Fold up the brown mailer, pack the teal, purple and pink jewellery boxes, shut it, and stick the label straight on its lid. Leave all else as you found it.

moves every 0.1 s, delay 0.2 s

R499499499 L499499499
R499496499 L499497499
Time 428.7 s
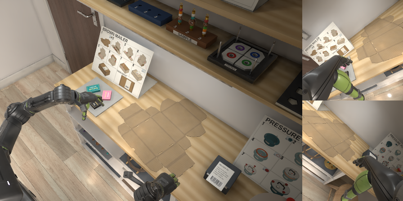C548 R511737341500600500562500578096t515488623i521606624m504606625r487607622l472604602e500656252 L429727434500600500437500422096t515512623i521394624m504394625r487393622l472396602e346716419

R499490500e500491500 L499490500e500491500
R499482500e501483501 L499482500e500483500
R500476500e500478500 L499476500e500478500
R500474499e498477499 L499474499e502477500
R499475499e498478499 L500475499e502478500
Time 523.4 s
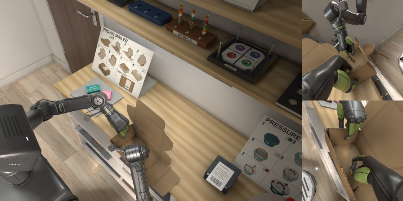C548 R485761382494598481525520595000t533578595i528611621m505541564r490538559l478537554e498744303 L465756416522597491430522568010t514472624i516440624m507454560r490457556l478458551e367726431

hold
hold
Ri500499500 L501515498503500507500t502480494i502514495m500501504l501501501
L502509498506500510500t504469488i505524489r500500501
L503503498507501510500t504467486i505527487
L503498499507501509500t504467486r500500499l500499500
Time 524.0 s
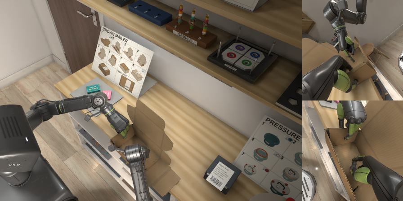C548 R485761382494598481525520595000t533578595i529611622m505541564r490538559l478537554e499744303 L465756416518598495429517569009t514472624i516441623m507455560r490457556l478459551e370725432

Ri500500499 L502498499505500506500t504466486i505524488m500500501
hold
Ri499499500 L501498499501500501500i504523489
Ri499498501
Ri499500501
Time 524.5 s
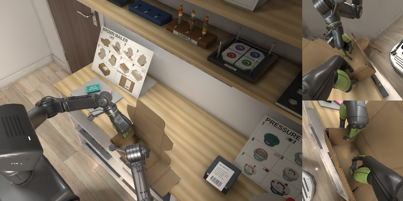C548 R485761382494598482525519595000t533578595i529610621m505541564r490538559l478537554e499744303 L465756416508600502428504570008t515472624i516443623m507455563r490457556l478458551e374723434

Ri499499501
Ri499499501 L500498500500500500500
L500497500497500496500
L499496501493500493500
L499495501491500491500e487503498
Ri499500500 L499494501491500491500
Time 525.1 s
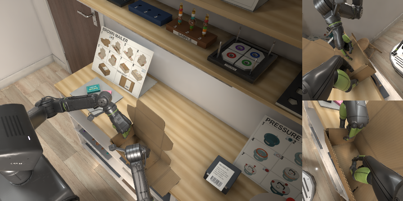C548 R485761383494598482525519595000t533578595i529609621m505541564r490538559l478537554e499744303 L465755416512599499429509569008t515472624i517443623m507455563r490457556l478458551e371724433

L499493500491500491500i504525487
Ri499500500 L500493500491500491500
L500493499494500494500
Ri499500500
L501495498
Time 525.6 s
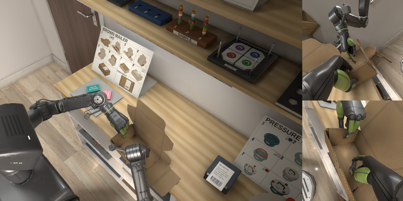C548 R485761383494598482525519595000t533578595i529609621m505541564r490538559l478537554e499744303 L465754417527595483432531566007t515471624i517442624m507455563r490457556l478458551e365727431

Ri499501500
Ri499500500
hold
Ri499501500
Ri499500501 L502495497500501499500
L502496497499501499500
Lt504469487i503523488
Ri500501500 L502496497499501499500t503477492i502518492
L503496497499501498500t501492498i500506498
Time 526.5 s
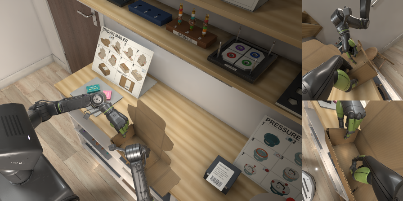C548 R485761383494598482525519595000t533578595i528609622m505541564r490538559l478537554e499744303 L465754417528594482432533566007t515471624i517443624m507455563r490457556l478458551e365727430

Ri500502499 L503497497t500501500i500499500
Ri501501499 L502497497498500499500t500501499i500496500
L501499498t500497499i501498500
L501501499499501499500t501497499i501498500
L501502499t501501500i501493501m500501502r500501502l500501501
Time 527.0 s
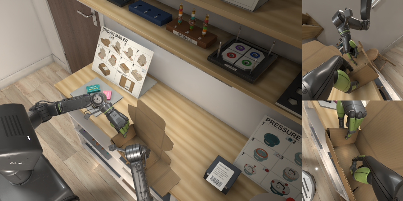C548 R485761382494598482525519595000t533578595i529611621m505541564r490538559l478537554e499744303 L466754416530593480433536565017t514479625i516439624m507455563r490457556l478458551e365728430

Ri500499501 L501502499t501500499i499490501m500501506r500502504l501502503
L501503499499500500500i498489501m500502507r500501503l501502506
Ri500498501 L501507500t501498500i497491501m499500506r500501506l500501504
L501511499i498493500m499500503l500500502
L502515499t501497500i499499500m499499507r500501506l501501504
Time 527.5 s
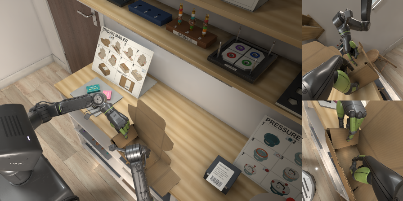C548 R485761382494598482525519595000t533578595i529611621m505541564r490538559l478537554e499744303 L466754416532592479434538565023t514480624i516427625m507457568r490459560l478460555e365729429

Ri500497501 L502518499t501492499i501509499m500500506r500500502l501501502
L501518500i501510499m500500505r500500499l501500500
Li501508499m500501504
Ri501495502 Lm500501504r500500498
Lm500502504l500500499
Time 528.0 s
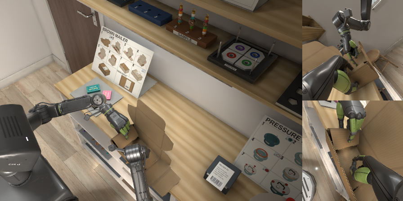C548 R485761382494598481525520595000t533578595i528612620m505541564r490538559l478537554e498744303 L466755416533592480435538566023t514480624i515429625m506455567r490459564l479461558e366729429

Ri501494502 Lm500502503r500500498
L501518500l500500499
Ri501494502 L501520500m500502503r500499498
Ri500493502 L501521499m500502503l501499499
Lm500502502r500499498l501499498
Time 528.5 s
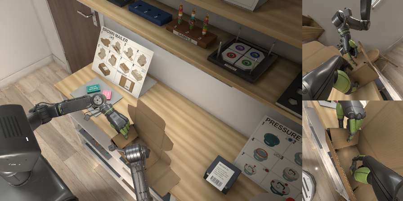C548 R485761382494598481525520595000t533578595i529612620m505541564r490538559l478537554e498744303 L466755416533592480435537566023t514480624i515431625m506454565r490459562l478461556e366729429

Ri501493503 L501520499r500499498
Lm500502502r500499498l500499498
Ri501493503 Lt501493500i500501500
R500506499i501492503 Lt501494500i500499500r500500499
R500498501 Lm500503504
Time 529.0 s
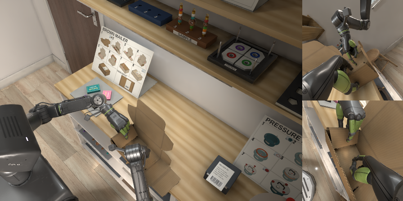C548 R485761382494598481525520595000t533578595i529611621m505541564r490538559l478537554e498744303 L466756416532593480434537566023t515481624i516432625m506453563r490458559l479459554e366729429

R499486501496500501500i500491503 Lt501494499i500498500r500501501l500501501
R499472500499501500500e510488515 Lt501492499i500501500m500502505
R499462496502502499500i499503499e521478510 Lt501490499i500503500m500502505
R499457490505500498500i500506498e531469501
R505463483506499500500i500506498e534466484
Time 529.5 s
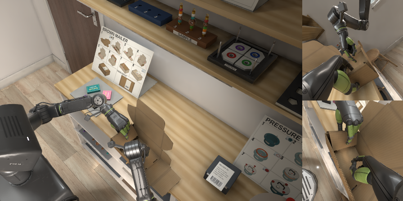C548 R484751381494598481527520594000t533578595i529604624m505541564r490538559l478537554e503739308 L466756416533593480435537566025t515482624i515431625m506454562r490459560l478460554e366730429

R517478473506502506500e530473460
R527491467505505511500e519486442
R532498463505506514500 Lt501492499i501501499m500502504r500499499l501500499
R534500466505507514500 Lt501493500i500499500
R535502472505508514500 Lt501494499i500498500m500502505l501500500
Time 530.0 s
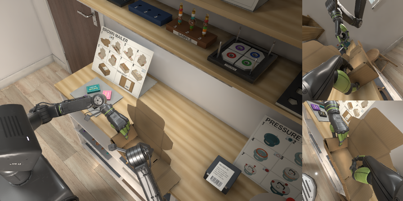C548 R491739369485599492530512595000t533578595i529609622m505541564r490538559l478537554e516727286 L466756416532593480435537566024t515482624i515432625m506454562r490459560l478460554e366729429

R534503483505509514500 Lt501490499i500502500m500502506r500500501l500500501
R533505499505510513500
R532506511505510513500
R531507516505511513500
R531507515505511513500
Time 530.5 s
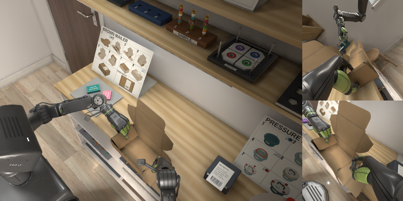C548 R510740361458590508543512589000t533578595i529609622m505541564r490538559l478537554e513726267 L466756416532593480434537566025t515482624i515431625m506454562r490458560l479460554e366730429

R532507515505511513500
R529508515506511513500 Lm500502505r500500499
R525510515507510512500 Lm500502504l500500499
R520512514507509512500 Lr500500498
R517512515508508512500 Lm500502503l500499499
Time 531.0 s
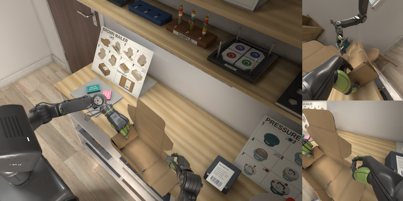C548 R525744369441576528557515581000t533578595i529609622m505541564r490538559l478537554e511731271 L466756416532593481434537566024t515482624i515432625m506454562r490458559l478460554e366729429

R513510513508507510500 Lt501491499
R507506507505504506500 Li500501500
hold
Lm500502505
Lt501492499
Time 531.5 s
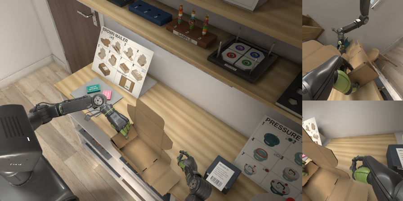C548 R530747374434563541562515577000t533578595i529609622m505541564r490538559l478537554e508735274 L466756416532593481434537566024t515482624i515432625m506454561r490458558l478459553e366729429

Li500500499r500500501
R501501502 Ll501501501
R501502503 Lt501491499i500501500
Lt501490499m500502506
R501501503 Lr500500501
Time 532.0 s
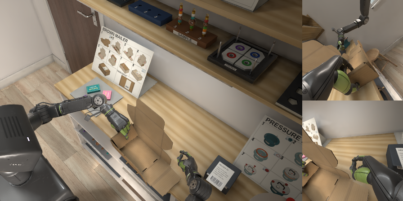C548 R530748374434563541562515577000t533578595i529609622m505541564r490538559l478537554e508735274 L467756416532593481434537566025t515483624i515431624m506454561r490458559l479460554e366729429

Li501502500m500502507l500500501
hold
hold
Rt500498502m500499501
Rt499484516i498499501m500498512
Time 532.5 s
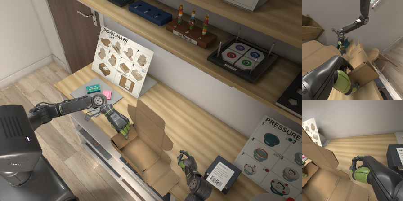C548 R530748374434563541562515577000t533578595i529609622m505540564r490538559l478537554e508735275 L467756416532593480435537566024t515482624i516432625m507454562r490458560l479460555e366729429

Rt494458529i496498502m500509540r500500502l500500501 Lm500502506
Rt489432528i495496503m500541557r500501503l501500501
Rt486427513m501565546r500502506l501501504
Rt487450500m501556520
Rt492474495m501530502
Rm500510499
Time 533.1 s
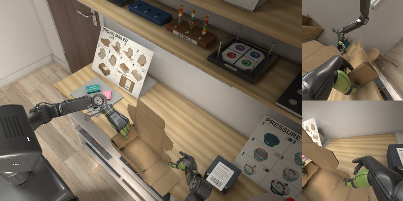C548 R530748374434563541562515577077t521504627i524605625m506588626r490539563l479538557e508735275 L467756416532593480435537566024t515482624i516432625m507454562r490458560l479460555e366730429

R501500501t499496499i500502499m500504500r500501501l500501501
hold
hold
R500502503t500503501i500501500m500497500 Lm500502505l500500499
R499503504500500501500t500505502i500499500m500495500 Lr499500499
